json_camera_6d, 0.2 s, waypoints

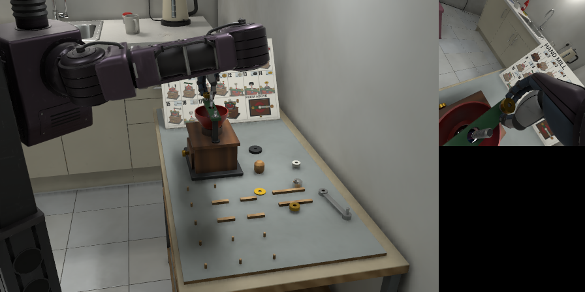R -33 -154 1258, 1 89 45, -54 -38 75, 27, tips 13 19 104, 20 59 106, 5 59 105, -9 34 56, -18 33 49. Base. Camera 656, 0 -89 -46
{"arm": {"position": [-0.033, -0.154, 1.258], "rotation": [-0.842, 0.249, -0.479, -0.539, -0.380, 0.752], "gripper": 0.027, "thumb": [0.013, 0.019, 0.104], "index": [0.020, 0.059, 0.106], "middle": [0.005, 0.059, 0.105], "ring": [-0.009, 0.034, 0.056], "little": [-0.018, 0.033, 0.049]}, "base": [0.000, 0.000, 0.000]}

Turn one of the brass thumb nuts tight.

{"arm": {"position": [-0.035, -0.155, 1.260], "rotation": [-0.621, 0.358, -0.697, -0.783, -0.285, 0.552], "gripper": 0.021, "thumb": [0.013, 0.023, 0.104], "index": [0.020, 0.055, 0.106], "middle": [0.005, 0.057, 0.105], "ring": [-0.009, 0.033, 0.056], "little": [-0.018, 0.033, 0.048]}, "base": [0.000, 0.000, 0.000]}
